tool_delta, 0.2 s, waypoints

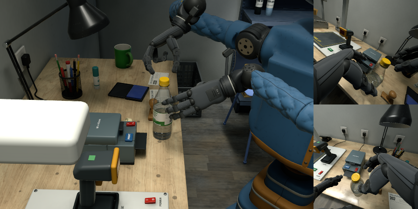R 30 440 902, 6 86 -51, -99 11 6, 52, tips 17 12 123, 27 81 124, 6 82 124, -13 40 67. L 81 504 831, -61 57 54, 66 0 75, 94, tips 17 9 123, 29 -101 125, 6 -102 125, -17 -101 121. Camera 673, 1 53 85, 100 -2 0

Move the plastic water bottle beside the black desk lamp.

R486506508509516486501t500500500i500501500m500500500r500500499 L501500482500500500501t500500500i500500500m500500500r500500500
